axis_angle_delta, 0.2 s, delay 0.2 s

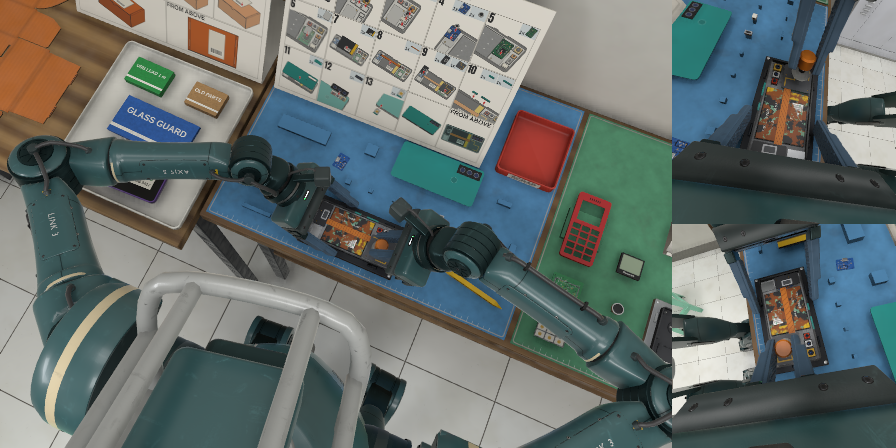R 367 -31 55, 1 58 -82, 100 -1 0, 20. L 379 50 28, -1 -71 -71, -100 0 0, 86. Base. Camera 128 -62 949, 26 12 -96, 40 -92 -1

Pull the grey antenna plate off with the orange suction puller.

right position: 0.0 0.0 -0.7; rotation: -0.93 0.10 0.35 1.4; gripper: 0.0
left position: 0.0 0.0 0.0; rotation: 0.92 0.39 0.00 0.5; gripper: 6.4
base: 0.0 0.0 0.0
